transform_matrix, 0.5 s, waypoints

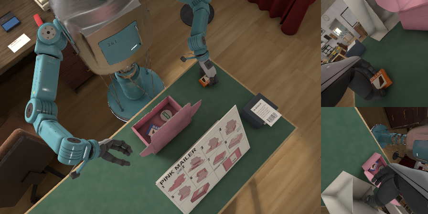R 619 -258 1060, 72 46 -52, -69 36 -63, 42, tips 15 18 125, 21 75 125, 5 75 125. L 452 276 815, 0 0 -100, -99 -10 0, 43, tips 15 -16 124, 21 -74 126, 4 -75 125. Base. Camera 868 -186 1949, -35 15 -92, 57 82 -9
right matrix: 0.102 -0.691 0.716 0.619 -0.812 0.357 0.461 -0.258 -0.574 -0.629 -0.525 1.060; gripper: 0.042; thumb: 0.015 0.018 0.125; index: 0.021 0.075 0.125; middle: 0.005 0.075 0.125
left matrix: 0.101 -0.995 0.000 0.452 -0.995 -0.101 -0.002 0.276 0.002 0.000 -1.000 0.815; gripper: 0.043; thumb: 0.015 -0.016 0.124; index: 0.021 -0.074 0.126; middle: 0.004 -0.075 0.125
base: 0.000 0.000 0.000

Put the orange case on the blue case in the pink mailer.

right thumb: 0.015 0.017 0.125
left matrix: 0.049 -0.999 0.013 0.460 -0.998 -0.048 0.050 0.271 -0.049 -0.016 -0.999 0.871; gripper: 0.028; thumb: 0.016 -0.029 0.123; index: 0.021 -0.065 0.124; middle: 0.004 -0.070 0.124
